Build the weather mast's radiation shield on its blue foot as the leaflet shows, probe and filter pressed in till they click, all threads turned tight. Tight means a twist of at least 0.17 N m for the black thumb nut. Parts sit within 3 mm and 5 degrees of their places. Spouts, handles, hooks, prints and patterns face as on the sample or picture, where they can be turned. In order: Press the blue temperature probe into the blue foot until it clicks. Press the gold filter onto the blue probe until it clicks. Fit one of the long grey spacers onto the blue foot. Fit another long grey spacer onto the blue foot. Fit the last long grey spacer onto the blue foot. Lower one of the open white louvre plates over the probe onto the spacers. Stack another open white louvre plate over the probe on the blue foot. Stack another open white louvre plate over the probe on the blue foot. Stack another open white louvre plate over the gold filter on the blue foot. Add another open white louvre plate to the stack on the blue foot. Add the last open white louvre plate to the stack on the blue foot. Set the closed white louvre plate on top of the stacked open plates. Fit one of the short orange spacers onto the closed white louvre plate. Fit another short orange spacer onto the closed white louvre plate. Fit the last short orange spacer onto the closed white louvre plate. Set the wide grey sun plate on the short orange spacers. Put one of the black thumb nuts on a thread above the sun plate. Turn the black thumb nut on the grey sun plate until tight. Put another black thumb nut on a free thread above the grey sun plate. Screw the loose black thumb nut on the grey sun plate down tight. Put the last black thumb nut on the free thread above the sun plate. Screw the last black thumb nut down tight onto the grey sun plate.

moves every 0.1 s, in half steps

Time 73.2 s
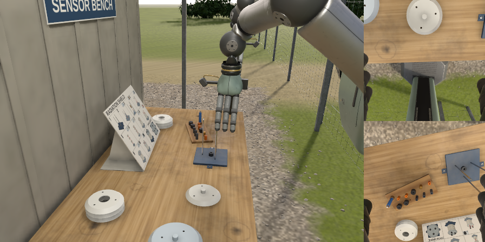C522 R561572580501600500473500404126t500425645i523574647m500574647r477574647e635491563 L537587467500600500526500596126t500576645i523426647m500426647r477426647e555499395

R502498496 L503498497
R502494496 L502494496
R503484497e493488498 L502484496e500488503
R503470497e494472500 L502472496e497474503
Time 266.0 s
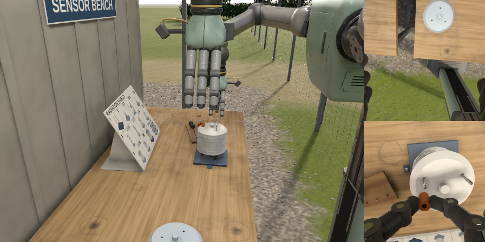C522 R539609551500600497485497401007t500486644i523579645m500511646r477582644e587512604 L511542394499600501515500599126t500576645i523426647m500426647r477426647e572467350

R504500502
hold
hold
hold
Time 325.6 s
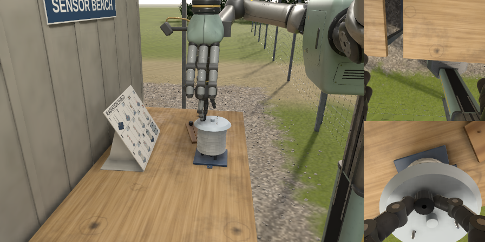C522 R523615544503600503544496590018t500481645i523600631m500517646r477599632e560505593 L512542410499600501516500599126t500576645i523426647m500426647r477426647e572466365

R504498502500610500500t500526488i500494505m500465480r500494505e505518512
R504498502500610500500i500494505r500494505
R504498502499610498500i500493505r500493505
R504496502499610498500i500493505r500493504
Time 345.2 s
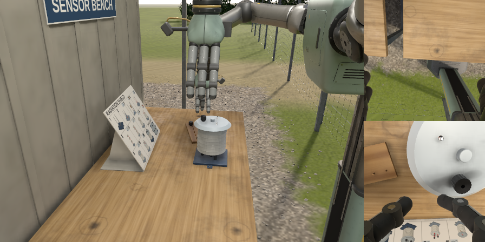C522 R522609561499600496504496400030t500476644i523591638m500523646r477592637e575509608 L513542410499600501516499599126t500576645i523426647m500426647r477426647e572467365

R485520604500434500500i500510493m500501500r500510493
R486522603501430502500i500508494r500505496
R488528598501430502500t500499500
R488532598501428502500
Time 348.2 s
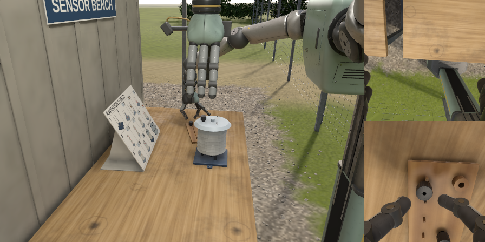C522 R512650631503600501597497526032t500474645i523602629m500524646r477603629e567538598 L512542410499600501516500599126t500576645i523426647m500426647r477426647e572467365

R506516498
R505526496
R505528496
R505522496502498499500
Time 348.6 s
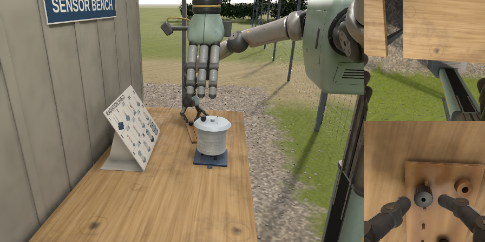C522 R512656630504600500597496526032t500474645i523602629m500524646r477603629e566543595 L512542410499600501516500599126t500576645i523426647m500426647r477426647e572467365

R503510500
R503504497500500500500
hold
hold
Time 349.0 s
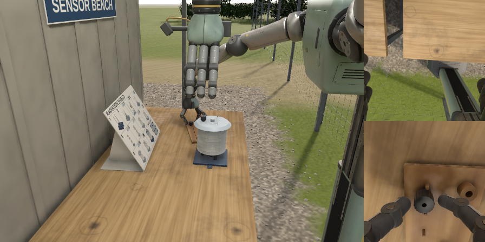C522 R512657630504600501596496526032t500474645i523602629m500524646r477603629e565546592 L512542410499600501516500599126t500576645i523426647m500426647r477426647e572467365

hold
R504498499t500503500m500497500
R504500499t500506500m500493500
Rt500509500m500490500
Rt500502500m500495499
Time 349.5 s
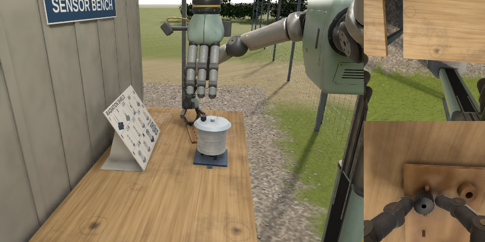C522 R512658631504600501596496526023t500478645i523602629m500519647r477603629e565546592 L512542410499600501516500599126t500576645i523426647m500426647r477426647e572467365

R503498497t500510497i500496503m500484494r500497503
Rt500519492i500494505m500471486r500494505
R506494498t500525488i500494505m500465480r500494505
R506490498i500494505r500494505
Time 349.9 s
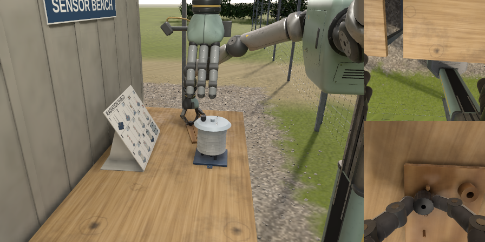C522 R512658630504600501596496526018t500480644i523598633m500516646r477598633e565546592 L512542410499600501516500599126t500576645i523426647m500426647r477426647e572467365

R504482499501498502500t500525488i500494505m500465480r500494505
R506472495501494502500i500493505r500494505
R513452478500480500500i500493504r500494504e524450545
R518432457498462501500e538434565
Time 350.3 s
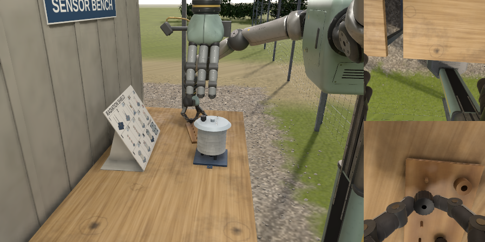C522 R513652629504600502594496533017t500481644i523590639m500516646r477591638e568538600 L512542410499600501516500599126t500576645i523426647m500426647r477426647e572467365

R524422439498446501500i500494503r500497502
R530424428500434500500i500493504r500495503
R531428417502426499500
R533432413499420498500i500493503r500497502
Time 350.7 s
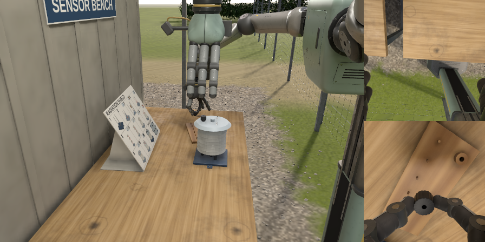C522 R518636615502600503569496572017t500481644i523583643m500516646r477586641e579522612 L513542410499600500516500599126t500576645i523426647m500426647r477426647e572467365

R534440411499420498500r500497501
R534444411500420500500
R536448410499422498500
R537450409499426498500r500497502
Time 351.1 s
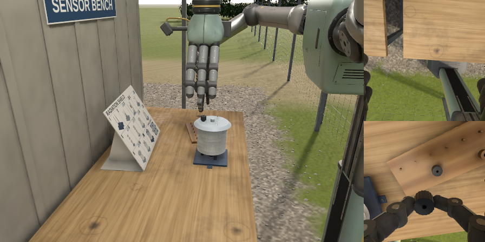C522 R525624595500600504515496599017t500481644i523578645m500516646r477583643e585512615 L512542410499600501516500599126t500576645i523426647m500426647r477426647e572467365

R537454409500432500500r500495502e493468492
R536458407500440500500e487468488
R537460403499454498500r500498501
R539464402499468498500r500499500
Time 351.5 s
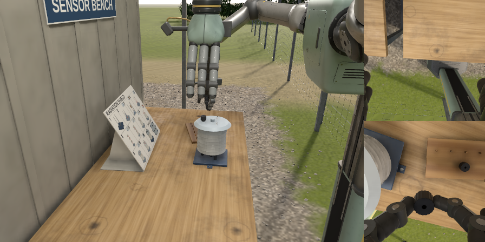C522 R533614575499600503470496595017t500481644i523578645m500516646r477578645e584506614 L512542410499600501516500599126t500576645i523426647m500426647r477426647e572466365

R536466405500484500500
R537472409
R532480421499500498500
R525488438
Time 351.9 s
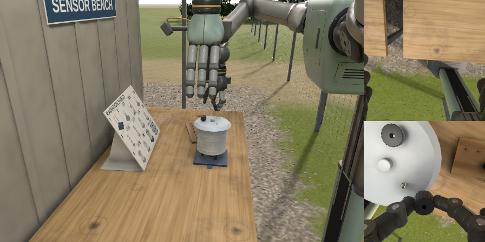C522 R540608556498600504464496593017t500481644i523578645m500516646r477578645e577503608 L512542410499600501516500599126t500576645i523426647m500426647r477426647e572466365

R517496459e475492477
R510502478
R506504492
hold
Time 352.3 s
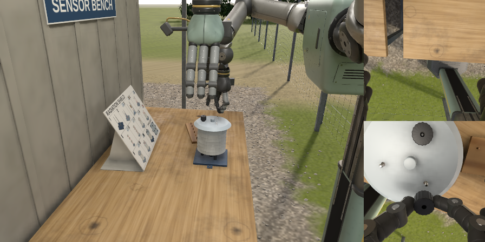C522 R542609550499600503464496593017t500481644i523578645m500516646r477578645e573502605 L512542410499600501516500599126t500576645i523426647m500426647r477426647e572467365

hold
hold
hold
hold
hold
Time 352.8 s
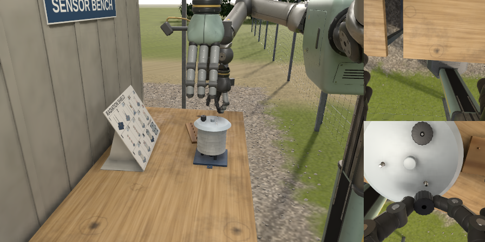C522 R542609550499600503464497593017t500481644i523578645m500516646r477578645e573502605 L512542410499600501516500599126t500576645i523426647m500426647r477426647e572467365

R500500503
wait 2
R503498500
hold
R500500500
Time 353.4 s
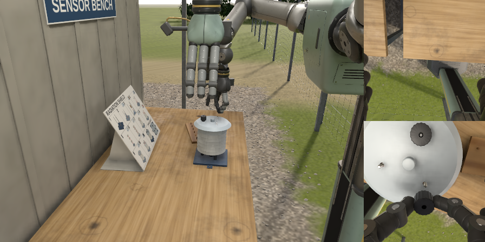C522 R541609550499600503464497593017t500481644i523578645m500516646r477578645e573502605 L512542410499600501516500599126t500576645i523426647m500426647r477426647e572467365

R493504501502500499500
R490508501
R494512500
R498512501
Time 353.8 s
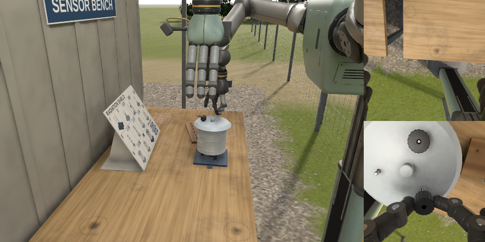C522 R540611550500600504464496593017t500481644i523578645m500516646r477578645e571503604 L512542410499600501516500599126t500576645i523426647m500426647r477426647e572467365

R501508502
R503506500500500500500
R503508500
R503510500
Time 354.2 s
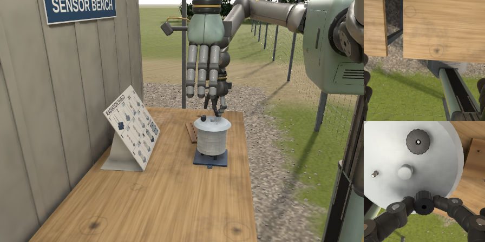C522 R539613550500600504464496593017t500481644i523578645m500516646r477578645e571504604 L512542410499600501516500599126t500576645i523426647m500426647r477426647e572467365

R503510500
R503510500
R501508502
R503504500
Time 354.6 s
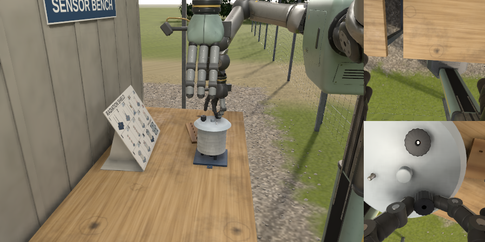C522 R539615550500600504464496593017t500481644i523578645m500516646r477578645e570506604 L512542410499600501516500599126t500576645i523426647m500426647r477426647e572467365

R503500500
hold
hold
R503500500500520500500
R503498500500542500500
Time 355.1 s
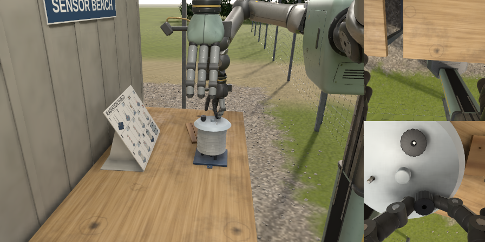C522 R539615550500600504473496596017t500481644i523578645m500516646r477578645e570506604 L512542410499600501516500599126t500576645i523426647m500426647r477426647e572467365

R503498500500570500500
R503500503499594498500e501510504
R503498503499606498500
R504498502500606500500
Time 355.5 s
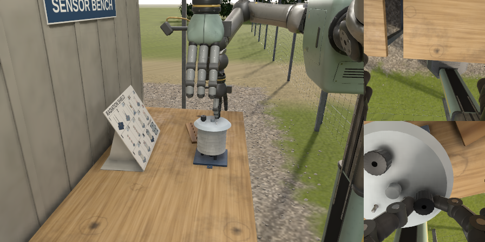C522 R540615550503600503541496591017t500481644i523578645m500516646r477578645e571508604 L512542410499600501516500599126t500576645i523426647m500426647r477426647e572466365

R504500502500608500500
R504498502500606500500e505510506
R505498503500606500500
R505498503500606500500
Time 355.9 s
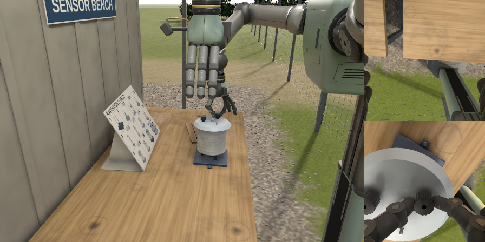C522 R540615550504600500594496534017t500481644i523578645m500516646r477578645e572511606 L512542410499600501516499599126t500576645i523426647m500426647r477426647e572466365

R507498502499608498500m500466481
R507498502499604498500e509510508
R507498502500604500500
R506498500500608500500
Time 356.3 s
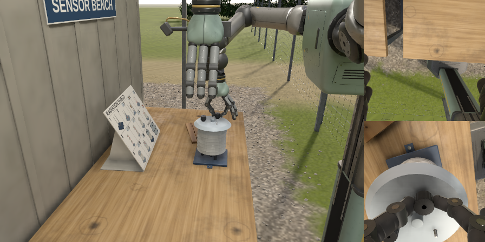C522 R540615550503600498590497457017t500481644i523578645m500516646r477578645e575514608 L512542410499600501516500599126t500576645i523426647m500426647r477426647e572467365

R506498500499608498500
R506498500499606498500e508508506
R507498499500606500500
R507498499500600500500t500519492m500473487
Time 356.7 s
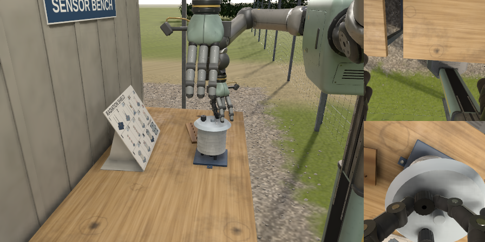C522 R540615550500600496531497405017t500481644i523578645m500516646r477578645e577517610 L512542410499600501516500599126t500576645i523426647m500426647r477426647e572467365

R506498500499576498500t500507498m500490497
R506498500499548498500t500499500m500500501
R506498498500524500500m500500499
R504498499t500499500m500500499
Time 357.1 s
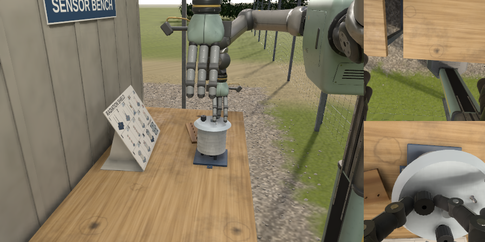C522 R540615550499600496500496400021t500479644i523578645m500518646r477578645e578518611 L512542410499600501516500599126t500576645i523426647m500426647r477426647e572467365

Rt500499500m500500499
Rt500497500i500502499m500503500r500502499
R503498500500494500500
R503498500500464500500e495492497
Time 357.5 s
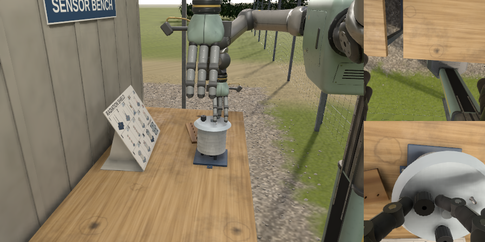C522 R540615550499600496505496400026t500477644i523579644m500521646r477579644e578518611 L512542410499600501516500599126t500576645i523426647m500426647r477426647e572467365

R500500500501430502500i500510495m500502500r500510495
R500500500501406502500i500513493m500502500r500516491
R501500502501390502500i500517489e488486489
R501498502500384500500t500499500i500514490r500512492
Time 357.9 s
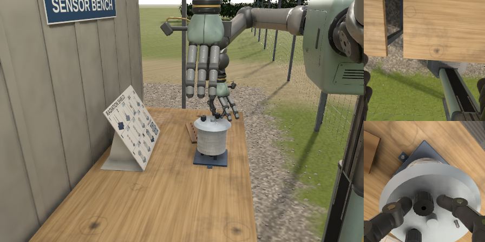C522 R540615550502600497571497429029t500476644i523593636m500523646r477593636e576516610 L512542410499600501516500599126t500576645i523426647m500426647r477426647e572467365

R500498500500384500500i500511492r500510493
R503498500501382502500t500499501e486486491
R503498500501384502500r500505496
R502498499500382500500i500501499
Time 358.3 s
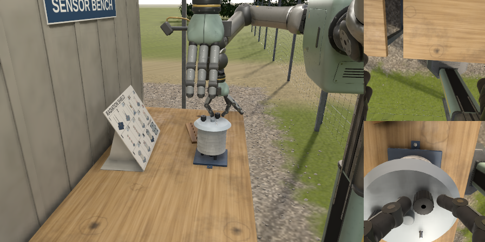C522 R540615550504600499599496510030t500475645i523602630m500523646r477602630e573513607 L512542410499600501516500599126t500576645i523426647m500426647r477426647e572466365

R503500500500382500500m500501500e488486489
R501498502500384503500
R500498500501384502500
R502498499501382502500e485484483
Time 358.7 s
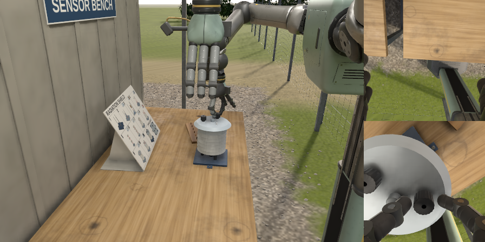C522 R539615550503600503555496583030t500475645i523602629m500524646r477603629e571510605 L512542410499600501516500599126t500576645i523426647m500426647r477426647e572467365

R503500497500384500500
R502498499500384500500
R502500499500388500500t500502500m500499501e496484495
R503498500498420501500t500506500m500496501
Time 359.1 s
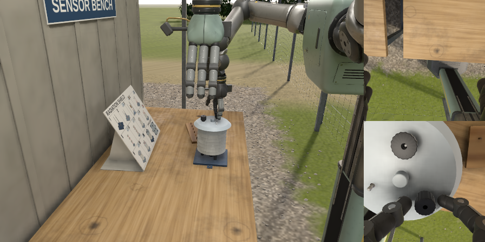C522 R539615550501600504476497597030t500476645i523602629m500524647r477603629e570507603 L512542410499600501516500599126t500576645i523426647m500426647r477426647e572467365

R504498502501458502500m500492500
R504500502500502500500t500506500m500494500
R501500502500536500500t500503500m500494500
R501500502500570500500t500506498i500500501m500491497
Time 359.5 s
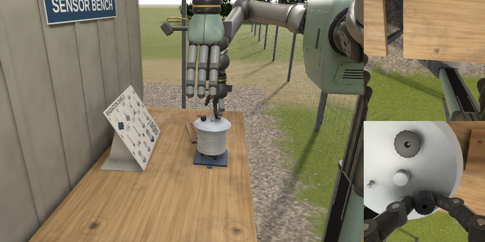C522 R539615550501600504484496599021t500480646i523602629m500519648r477603629e570507604 L512542410499600501516500599126t500576645i523426647m500426647r477426647e572467365

R501498502500594500500t500516493i500496504m500477489r500497503e500510503
R504498502499604498500t500524488i500494505m500465480r500494505
R504498502499606498500t500525488i500492506m500465480r500492506
R504498502500606500500t500526487i500493505m500464479r500493505e504512505
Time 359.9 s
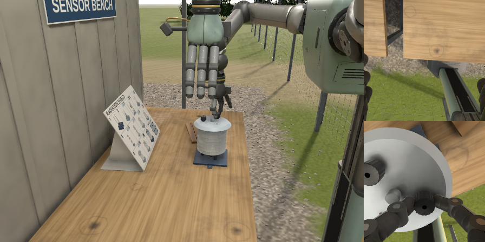C522 R539615550504600502558496581017t500482645i523596635m500517646r477596635e571510605 L512542410499600501516500599126t500576645i523426647m500426647r477426647e572466365

R504496502500606500500i500493505r500494505
R504496502500608500500i500493504r500493504
R504496502500608500500i500493504r500493504
R506496500500608500500i500493504r500496503e509508511
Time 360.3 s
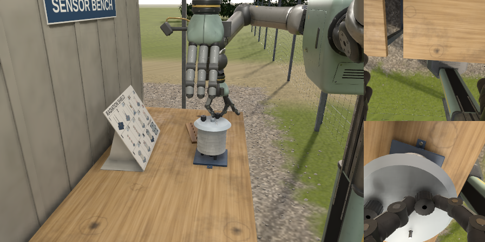C522 R540615550504600500599496515017t500482645i523587640m500517646r477586642e573513607 L512542410499600501516500599126t500576645i523426647m500426647r477426647e572466365

R506496500500606500500i500493504
R506496500499606498500
R506496500499604498500i500493503
R506496500500606500500e508508506
